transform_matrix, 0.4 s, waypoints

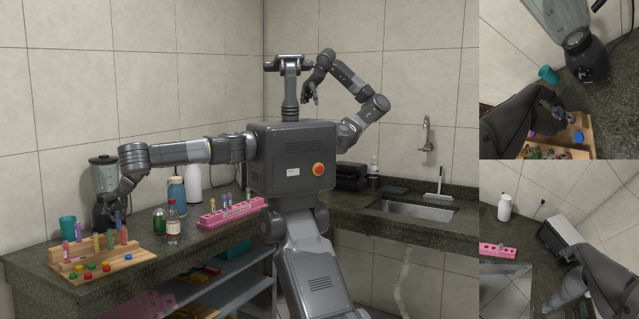R 391 -328 539, 0 0 -100, 100 0 0, 96, tips 15 -12 123, 21 106 124, 4 106 125, -13 107 122, -28 104 102. L 375 567 121, 0 0 -100, -69 -72 0, 18, tips 15 -30 125, 24 -63 126, 6 -65 125, -10 -40 66, -21 -39 59. Base. Camera -1372 790 681, 90 -39 -19, -40 -92 -1
right matrix: -0.001 1.000 -0.002 0.391 1.000 0.001 -0.001 -0.328 -0.001 -0.002 -1.000 0.539; gripper: 0.096; thumb: 0.015 -0.012 0.123; index: 0.021 0.106 0.124; middle: 0.004 0.106 0.125; ring: -0.013 0.107 0.122; little: -0.028 0.104 0.102
left matrix: 0.720 -0.694 0.005 0.375 -0.694 -0.720 0.001 0.567 0.003 -0.004 -1.000 0.121; gripper: 0.018; thumb: 0.015 -0.030 0.125; index: 0.024 -0.063 0.126; middle: 0.006 -0.065 0.125; ring: -0.010 -0.040 0.066; little: -0.021 -0.039 0.059
base: 0.000 0.000 0.000

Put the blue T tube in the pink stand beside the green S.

right matrix: -0.001 1.000 -0.003 0.391 1.000 0.001 0.000 -0.328 0.000 -0.003 -1.000 0.539
left gripper: 0.000; thumb: 0.015 -0.034 0.124; index: 0.024 -0.059 0.125; middle: 0.006 -0.061 0.125; little: -0.022 -0.039 0.059
